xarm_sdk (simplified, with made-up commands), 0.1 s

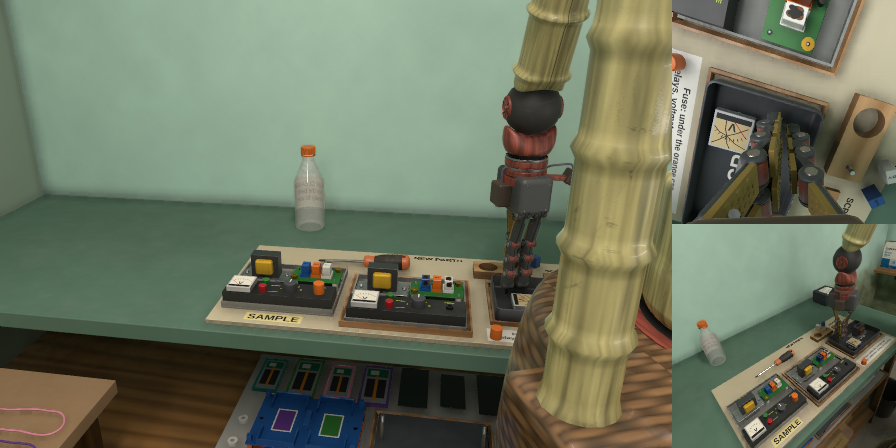R 511 -72 933, 0 0 -100, 100 -5 -1, 4. Base. Camera -277 392 1375, 91 -19 -37, -21 -98 -1
arm.set_servo_cartesian([511.3, -72.1, 933.3, -179.7, -0.2, 87.4])
arm.set_gripper_position(24)
base.move(0.0, 0.0, 0.0)

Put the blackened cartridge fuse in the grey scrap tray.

arm.set_servo_cartesian([510.2, -70.6, 930.7, -179.9, -0.1, 87.8])
arm.set_gripper_position(120)
base.move(0.1, 0.0, 0.0)
